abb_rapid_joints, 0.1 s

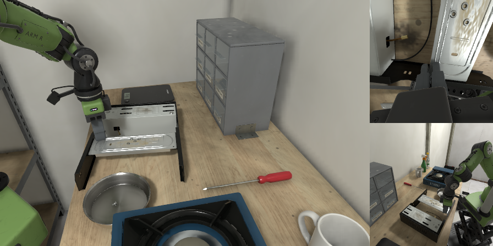R joints -69 40 37 98 32 43 18, 25 423 932, 0 0 -100, 86 -52 0, 8. Torso joints 193. Camera 563 84 1335, -48 69 -54, 83 56 -2
MoveAbsJ [-69.4,39.7,37.5,98.5,32.0,43.2,17.9], vmax, fine, tool0;
g_MoveTo 7.9;
Set_torso [193.0];

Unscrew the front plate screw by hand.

MoveAbsJ [-70.2,39.5,36.0,98.2,30.8,43.6,10.4], vmax, fine, tool0;
g_MoveTo 0.0;
